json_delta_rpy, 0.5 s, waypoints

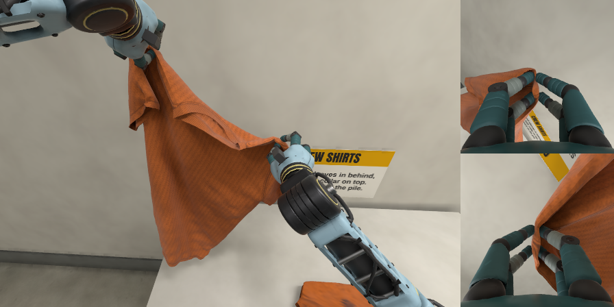R 596 -105 1403, 99 -3 -13, -8 67 -74, 0, tips 19 -10 132, 19 5 132, -19 2 131, -19 -13 131. L 605 199 1628, 93 19 -31, 36 -47 81, 0, tips 18 4 130, 19 -11 131, -19 -8 130, -19 7 130. Base. Head 3 32. Camera 144 6 1663, 85 4 -53, 5 -100 0

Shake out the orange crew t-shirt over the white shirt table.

{"right": {"position": {"x": -16.1, "y": -34.8, "z": 68.4}, "rotation": {"roll": -16.4, "pitch": 10.0, "yaw": 5.2}, "thumb": {"thumb_x": -0.8, "thumb_y": 32.8, "thumb_z": -22.9}, "index": {"index_x": 0.0, "index_y": -44.1, "index_z": -41.4}, "middle": {"middle_x": 0.0, "middle_y": -40.6, "middle_z": -37.8}, "ring": {"ring_x": 0.0, "ring_y": 42.6, "ring_z": -32.9}}, "left": {"position": {"x": -19.2, "y": 26.8, "z": -21.7}, "rotation": {"roll": -12.6, "pitch": 3.9, "yaw": 0.5}, "thumb": {"thumb_x": 0.9, "thumb_y": -28.4, "thumb_z": -21.9}, "index": {"index_x": 0.0, "index_y": 43.5, "index_z": -36.0}, "middle": {"middle_x": 0.0, "middle_y": 40.9, "middle_z": -34.1}, "ring": {"ring_x": 0.0, "ring_y": -40.1, "ring_z": -33.8}}, "base": {"forward": 0.0, "left": -0.4, "turn_left": 0.0}, "head": {"pan": 0.0, "tilt": 0.1}}
